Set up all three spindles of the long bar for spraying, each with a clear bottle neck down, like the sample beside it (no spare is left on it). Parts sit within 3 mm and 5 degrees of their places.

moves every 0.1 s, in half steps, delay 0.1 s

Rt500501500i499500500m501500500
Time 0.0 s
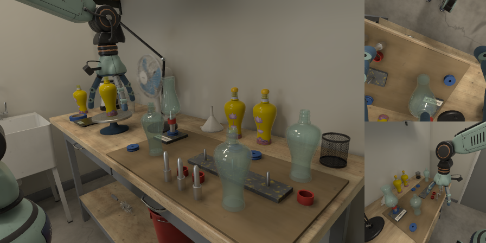C517 R444539447500600501446500584142t500418647i571541647m429541647e378453394

R499502506t500512500i490494500m510494500
R495506515
R491514529500502500500t500511499i491495499m509495499
R489522541500504500500t500507499i491495499m509495499
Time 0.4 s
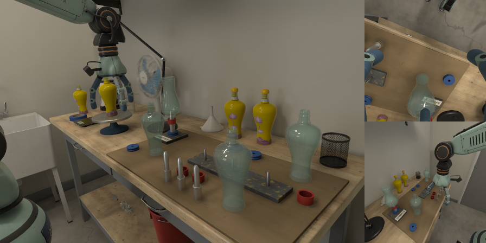C517 R443541450500600500447500585124t500430647i561535647m439535647e379453396

R488532551500506500500t500506500i490495500m510495500
R487538557500508500500t500505500i490494500m510494500
R486542559500510500500t500506500i489494500m511494500
R486542559502512500500t500507500i490494500m510494500
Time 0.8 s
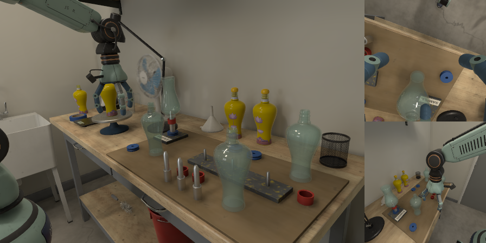C517 R440548462500600500452501587102t500437647i549529647m451529647e385454402

R488544557502514500500t500508500i490494500m510494500
R491544555502514500500t500508500i496497500m504497500
R493544556500514500500t500508500i496497500m504497500
R492546558500512500500t500509500i497498500m503498500
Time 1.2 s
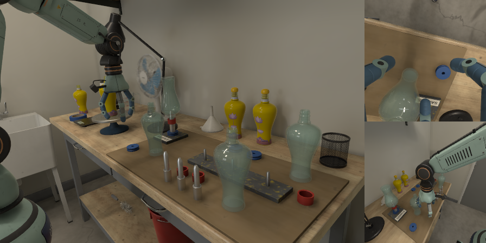C517 R438558474500600500461500592083t500447646i541524647m459524647e392457411

R495546556502512500500t500509500
R497548554502514500500t500502500i493496499m507497499
R499548553500514500500t500509499i484491497m516491497
R502550551500514500500t500504499i495497499m505497499
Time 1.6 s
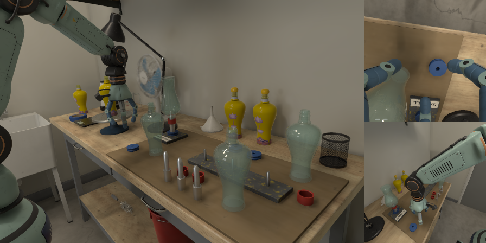C517 R437567485500600499469500595071t500454647i536521646m464521646e396461420

R504554549502514500500t500502500i504503501m496502501
R505558543502512498500
R504560539502510498500t500498501
R503558531500508500500
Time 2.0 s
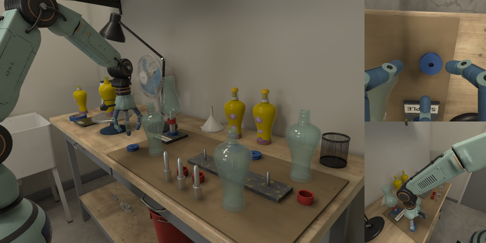C517 R438581496500600500480500598070t500457646i537522647m463521647e402469434

R503550521500506500500
R502542511
R502524502
hold
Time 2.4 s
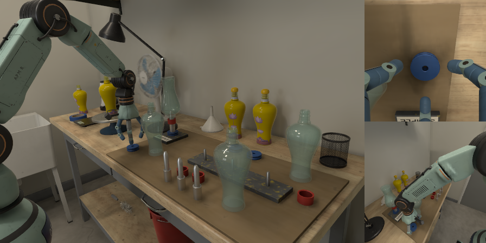C517 R439590499500600500482500598071t500456647i538522647m462522647e405474439

R500500500
hold
hold
R500514500
R498534500502500500500t500501500i499499500m501499500
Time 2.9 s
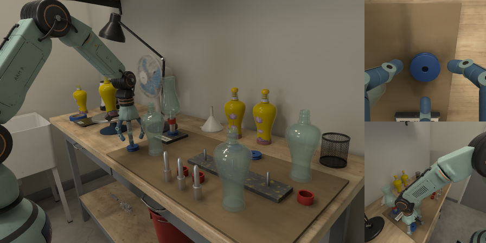C517 R439591499500600500482500598071t500456647i538522647m462522647e406474440

R498542502t500512500i490494500m511494500
R500534502
R500522500t500512500i489494500m511494500
Rt500504499i495497499m505497499
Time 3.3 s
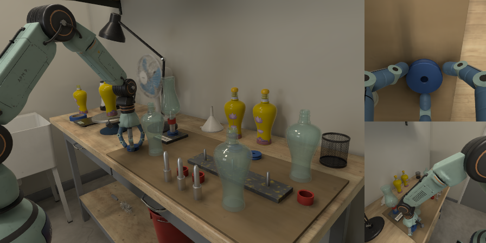C517 R438599499500600500482500598050t500467647i529517647m472517647e407477443

R500502500t500510496i488493495m512493495
Rt500516494i479488491m521488491
Rt500518493i478487490m522487490
Rt500518493i477487489m523487489
hold
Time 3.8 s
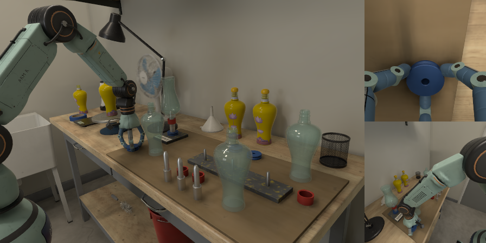C517 R438599499500600501482499598047t500469646i527516646m473515646e407477443

R500482498
R499456496t500518493m523487489
R495430483i477486489
R489414466
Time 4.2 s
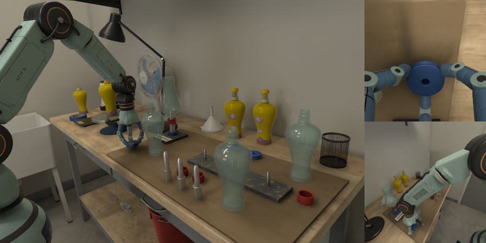C517 R438590498500600501482499598046t500469646i527516646m473515646e405473438

R488412449
R490420436
R496430426
R504436417
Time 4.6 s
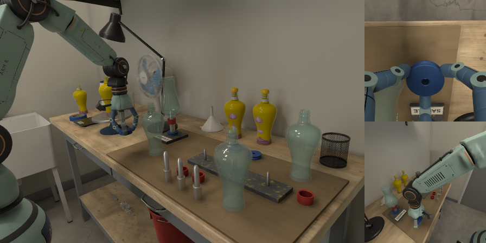C517 R436573485500600501482499598046t500469646i527516646m473515646e397462422

R520448414
R540458415
R561472425
R578486436
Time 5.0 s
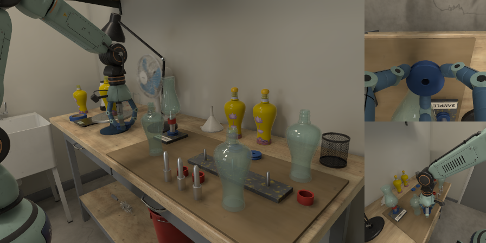C517 R442563469500600501482499598046t500469646i527516646m473515646e393457412

R591496450
R599502464
R604510473
R605512481498500500500
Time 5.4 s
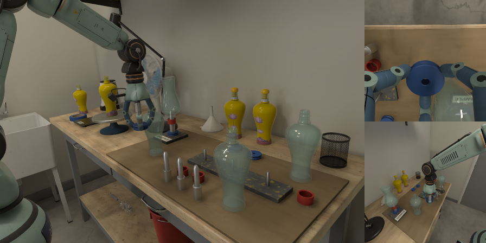C517 R465563458499600501482499598046t500469646i527516646m473515646e402460412

R604514487
R605516491
R607518493
R606518497
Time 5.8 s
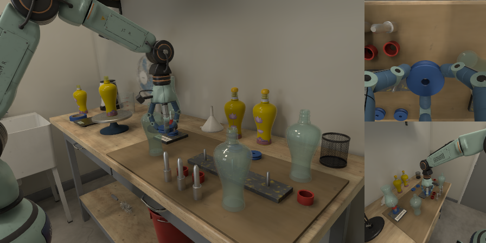C517 R488566455499600500482500598046t500469646i527516646m473515646e418469417

R606518499
R606518499
R589518501
R567516501
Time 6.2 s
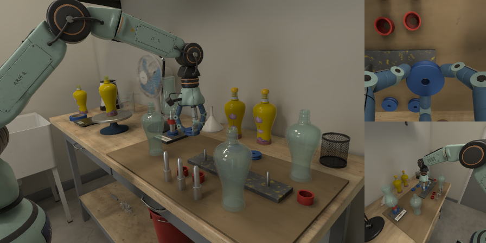C517 R509570455499600500482500598046t500469646i527516646m473515646e434483420

R540510501
hold
hold
hold
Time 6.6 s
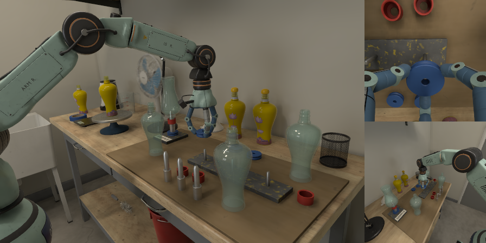C517 R515571455499600500482500598046t500469646i527516646m473515646e437487421

hold
R502534500
R504564501
R504562501
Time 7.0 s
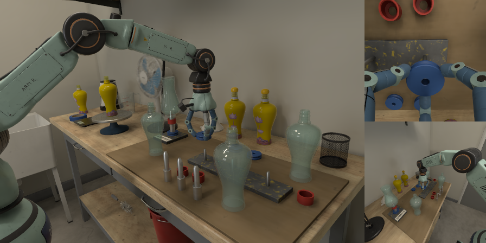C517 R515576455500600500482500598046t500469646i527516646m473515646e438488421

R502544500
R498534500
R498530500
R500540500
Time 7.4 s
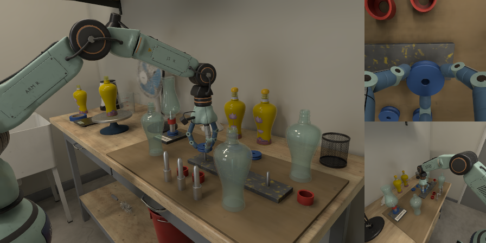C517 R515587455500600500482500598046t500469646i527516646m473515646e441492423

R500550500
R502542500
R502524500t500514495i483489493m518490492
R500512500t500505499i494496498m506496498
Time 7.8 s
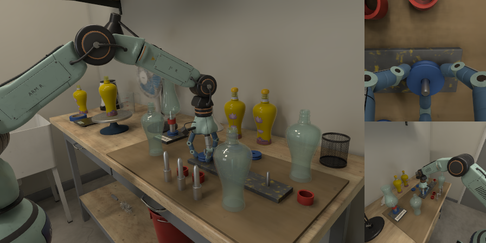C517 R515595455500600500482500598046t500469646i527516646m474515646e442495423

Rt500499500i500501500m499500500
R500502500t500497500i502502500m497502500
Rt500495500i504503500m496502500
Rt500491500i508505500m491505500
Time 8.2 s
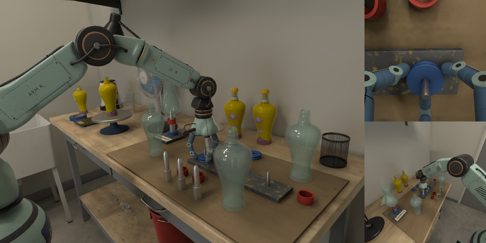C517 R515596455500600500482500598053t500465646i530517646m471517646e443496423

hold
Ri505502500m492505500
Rm494503501
Rm499501501
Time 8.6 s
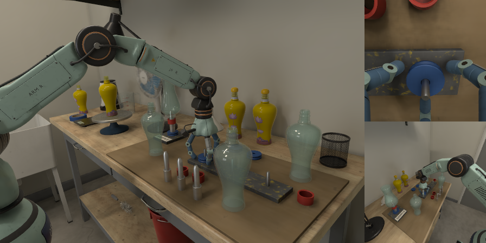C517 R515596455500600500482500598068t500458646i536521646m463521646e443496423

Rm501499501
Rm502499500
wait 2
R500474500
R500448500
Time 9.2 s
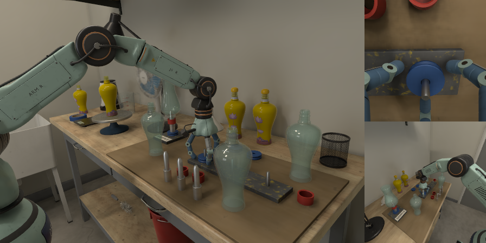C517 R515595455500600500482500598068t500458646i537521646m463521647e442495423

R500442500
R500450500
R500470500
hold
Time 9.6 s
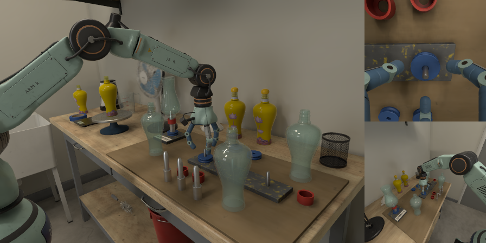C517 R515584455500600500482500598068t500458646i537521646m463521647e440491422

hold
hold
R500500500 B503498502
B512492508
B524484516
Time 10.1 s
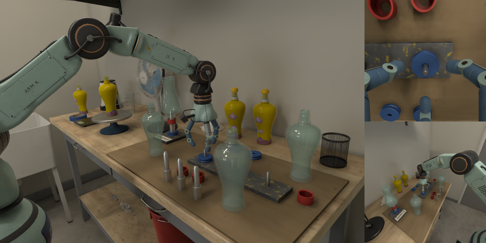C517 R515583455500600500482500598068t500458646i537521646m463521647e442491423

B535476523
B541472527
B542472528
B537476525
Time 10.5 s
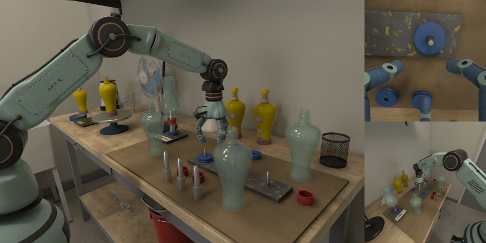C517 R530583465500600500475500597068t500458646i537521646m463521647e459491428

B529481520
B517489512
hold
hold
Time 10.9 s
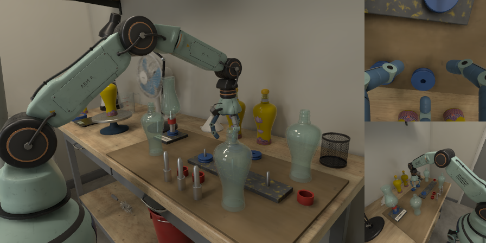C517 R540584473499600500470500595068t500458646i537521646m463521647e469491431

hold
hold
hold
hold
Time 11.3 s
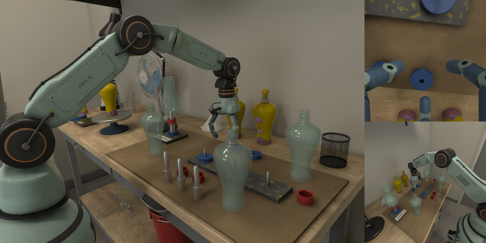C517 R538583473500600500470500595068t500458646i537521646m463521647e468491431

hold
R505502506500504500500t500498501i502501501m499501500
R514506510500506500500
R527516521500512500500i501501500
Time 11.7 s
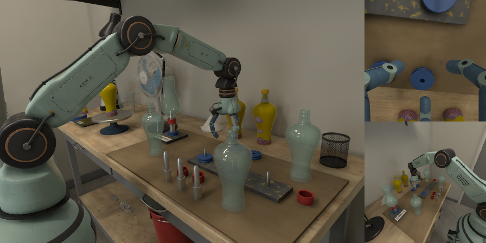C517 R539584474500600500472500596070t500457647i537521647m463521647e469493432

R537528530500516500500
R536532527500514500500m499500500
R528528519501510498500
R516516509
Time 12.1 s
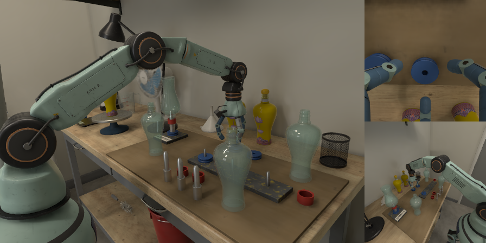C517 R546589479499600500481500598072t500456647i538522646m462522647e475505436

hold
R500500500
hold
R500504500
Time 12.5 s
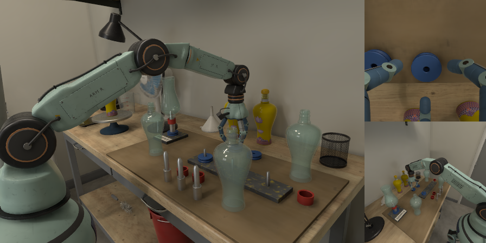C517 R547590480500600500482500598072t500456647i538522646m462522647e475505436

R498520501
R495538503t500507499i495497500m505497500
R498538501t500513499i490494500m510494500
R500528500500502500500t500512500i490494500m510494500
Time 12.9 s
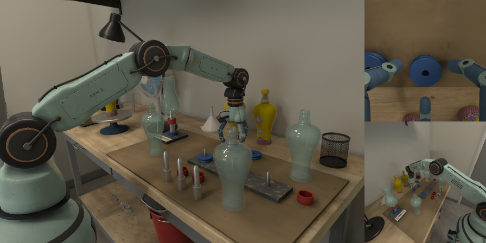C517 R547595480500600500482500598070t500457647i537521646m463521647e476507437

R500518500t500504500i496498500m504498500
R500508500t500505499i493496498m507496498
Rt500512496i484491494m516491494
Rt500519493i476486489m524486489
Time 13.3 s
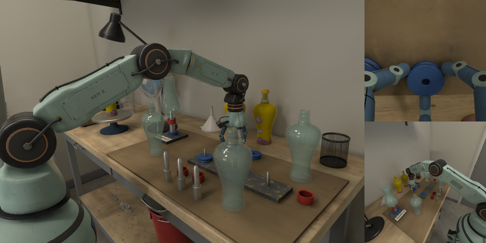C517 R547599480500600500483500599052t500467646i530517646m470517647e476509437

Rm524486489
Ri477488490
R500498500m523487490
R499486498
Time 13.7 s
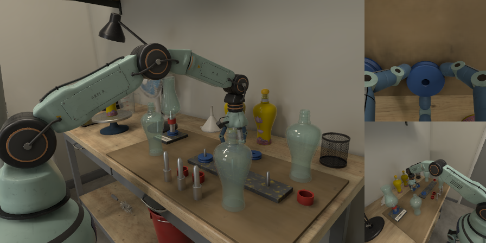C517 R547599480500600500483500599048t500469646i528515646m472516646e476509437

R498474491
R492464472
R485460452
R481456432
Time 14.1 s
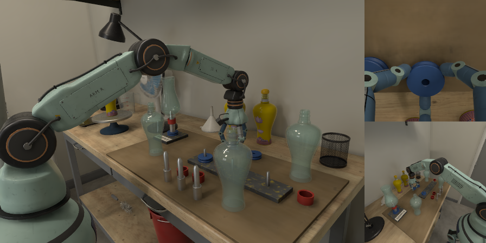C517 R546593476500600500483500599048t500469646i528515646m472516646e474500433

R480456419
R479458416
R480460415
R480460415
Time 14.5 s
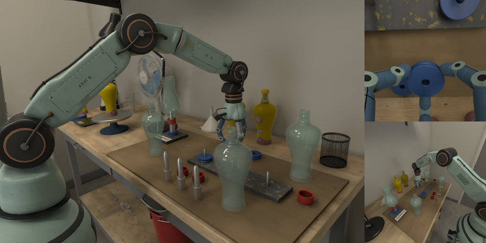C517 R541584458501600501483500599048t500469646i528515646m472516646e467485423

R482460415
R482460413i476489490
R483464418
R486472435
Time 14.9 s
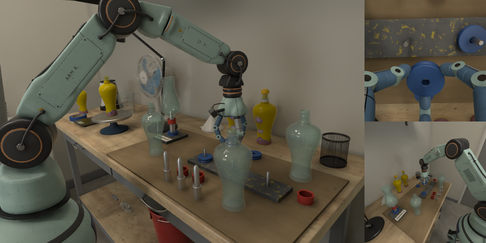C517 R537575440501600501483500599048t500469646i528515646m472516646e461475414

R490482455
R496492478
R500498494
R500500500499500502500
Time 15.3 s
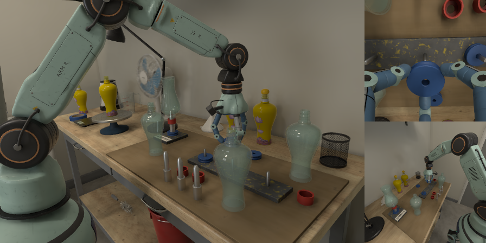C517 R536572431500600500483500599048t500469646i528515646m472516646e459473411

R500500500
hold
R500506500
R500532500
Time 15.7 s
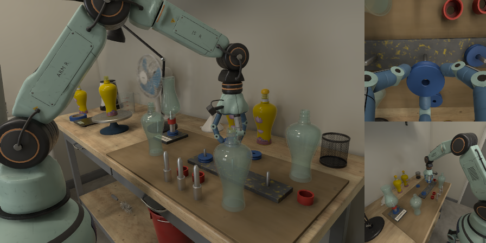C517 R536572431500600500483500599048t500469646i528515646m472516646e459473411

R501556498
R501556498
R500544500
R500532500
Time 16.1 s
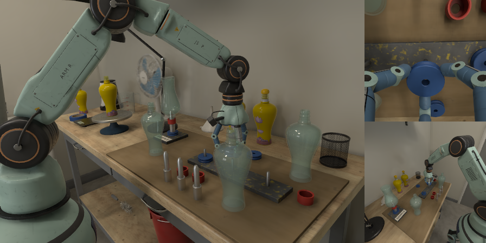C517 R536582431499600500483500599048t500469646i528515646m472516646e463476412

R500530500
R500540500
R500550500
R500544500
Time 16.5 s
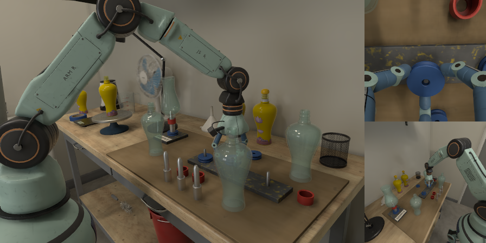C517 R536591431500600500483500599048t500469646i528516646m472516646e466480413

R500526500t500513495i482492493m518490493
R500512500t500504498i493497498m506496498
Rt500499500i501500500m499500500
Rt500497500i503501500m497501500
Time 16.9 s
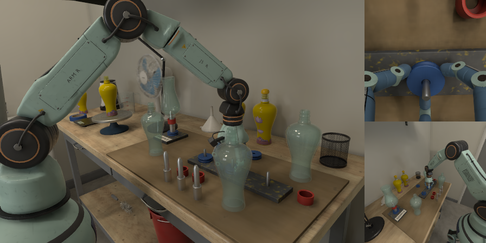C517 R536596431500600500483500599050t500468646i529516646m471516646e468481413

Rt500495500i504502500m496502500
Rt500491500i507505500m493505500
Rt500492501i506504501
Ri504503501m496503501
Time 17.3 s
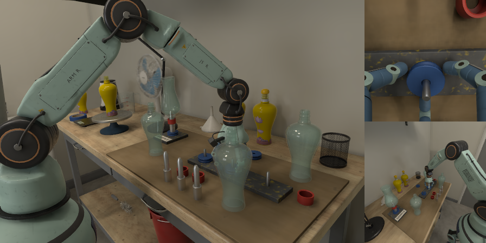C517 R536596431500600500483500599065t500460646i535520646m465520646e468481413

hold
hold
R500482500t500498500i501501500m499501500
R501466502
R509466511
